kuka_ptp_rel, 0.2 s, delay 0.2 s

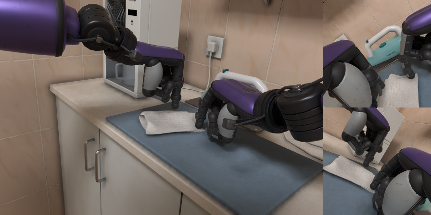R joints -59 122 42 111 -12 -23 125, 885 -350 865, 45 29 -85, 83 22 51, 0, tips 37 77 140, 37 105 220, 11 76 130, -17 70 116, -39 68 105. L joints 97 2 -94 64 -114 33 -145, 964 -250 910, 20 -28 -94, -70 63 -34, 0, tips 37 -77 140, 30 -83 218, 10 -76 130, -18 -70 115, -39 -68 104. Torso joints 339. Camera 169 -255 1204, 93 5 -37, 8 -99 7

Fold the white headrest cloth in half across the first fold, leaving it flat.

R: PTP_REL {A1 0.06, A2 0.01, A3 -0.01, A4 -0.07, A5 0.05, A6 0.10, A7 -0.01}
L: PTP_REL {A1 -0.19, A2 -0.01, A3 -0.07, A4 -0.08, A5 -0.14, A6 -0.16, A7 0.01}
